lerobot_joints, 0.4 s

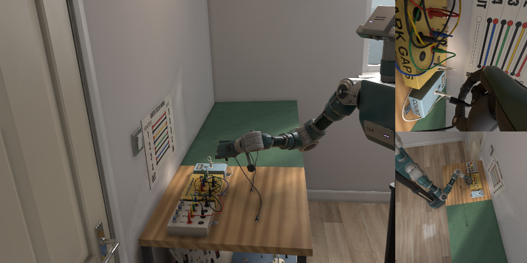R joints 10 41 -9 108 -20 -93 5, 474 -476 141, -26 -79 -56, 95 -31 0, 0, tips 17 35 106, 20 55 108, 6 45 63, -10 42 56, -22 41 51. Torso joints 796. Base. Camera 1065 1003 851, -29 -89 -34, -94 33 -8
{"j1.pos": 9.7, "j2.pos": 41.0, "j3.pos": -9.3, "j4.pos": 108.2, "j5.pos": -19.6, "j6.pos": -93.4, "j7.pos": 5.0, "grip.pos": 0, "thumb_x.pos": 17.4, "thumb_y.pos": 35.1, "thumb_z.pos": 106.1, "index_x.pos": 20.3, "index_y.pos": 55.1, "index_z.pos": 108.3, "middle_x.pos": 6.3, "middle_y.pos": 44.6, "middle_z.pos": 62.6, "ring_x.pos": -9.8, "ring_y.pos": 42.1, "ring_z.pos": 56.3, "little_x.pos": -21.8, "little_y.pos": 41.2, "little_z.pos": 51.1, "t1.pos": 795.8, "forward.pos": 0.0, "left.pos": 0.0, "turn_left.pos": 0.0}

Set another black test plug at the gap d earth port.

{"j1.pos": 9.3, "j2.pos": 43.8, "j3.pos": -16.6, "j4.pos": 105.2, "j5.pos": -25.4, "j6.pos": -79.4, "j7.pos": 3.8, "grip.pos": 1, "thumb_x.pos": 18.4, "thumb_y.pos": 42.9, "thumb_z.pos": 102.1, "index_x.pos": 20.7, "index_y.pos": 47.7, "index_z.pos": 103.7, "middle_x.pos": 6.3, "middle_y.pos": 44.6, "middle_z.pos": 63.0, "ring_x.pos": -9.9, "ring_y.pos": 41.9, "ring_z.pos": 56.4, "little_x.pos": -21.4, "little_y.pos": 41.1, "little_z.pos": 51.3, "t1.pos": 795.8, "forward.pos": 0.0, "left.pos": 0.0, "turn_left.pos": 0.0}
